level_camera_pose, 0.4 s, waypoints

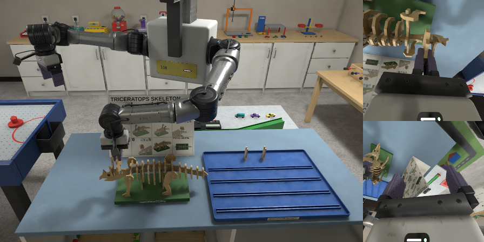R -514 394 935, 0 100 0, -73 0 69, 94. L -240 621 732, 0 100 -1, -100 0 -7, 6. Base. Camera 813, 0 53 84, 100 0 0
R371598484500600500427500569094 L440655433500600499400500493006 B500500500

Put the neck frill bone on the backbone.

L440658433500600499400500493000
